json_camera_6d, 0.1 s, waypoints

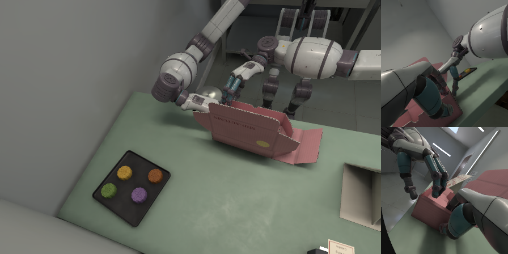R 110 -17 885, 46 61 64, 78 7 -63, 12, tips 21 43 152, 29 74 154, 6 75 154. L 162 -111 894, -32 88 36, 55 -14 82, 55, tips 22 -20 153, 29 -95 155, 6 -96 155. Base. Camera 1654, -14 -55 -82
{"right": {"position": [0.110, -0.017, 0.885], "rotation": [0.424, -0.791, 0.442, 0.778, 0.067, -0.625], "gripper": 0.012, "thumb": [0.021, 0.043, 0.152], "index": [0.029, 0.074, 0.154], "middle": [0.006, 0.075, 0.154]}, "left": {"position": [0.162, -0.111, 0.894], "rotation": [-0.772, -0.460, 0.438, 0.549, -0.135, 0.825], "gripper": 0.055, "thumb": [0.022, -0.020, 0.153], "index": [0.029, -0.095, 0.155], "middle": [0.006, -0.096, 0.155]}, "base": [0.000, 0.000, 0.000]}

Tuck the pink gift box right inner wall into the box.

{"right": {"position": [0.109, -0.016, 0.885], "rotation": [0.422, -0.792, 0.441, 0.781, 0.070, -0.621], "gripper": 0.001, "thumb": [0.022, 0.051, 0.150], "index": [0.029, 0.067, 0.152], "middle": [0.006, 0.071, 0.152]}, "left": {"position": [0.168, -0.105, 0.899], "rotation": [-0.771, -0.464, 0.436, 0.546, -0.130, 0.828], "gripper": 0.055, "thumb": [0.021, -0.021, 0.153], "index": [0.029, -0.095, 0.154], "middle": [0.006, -0.095, 0.155]}, "base": [0.000, 0.000, -0.001]}
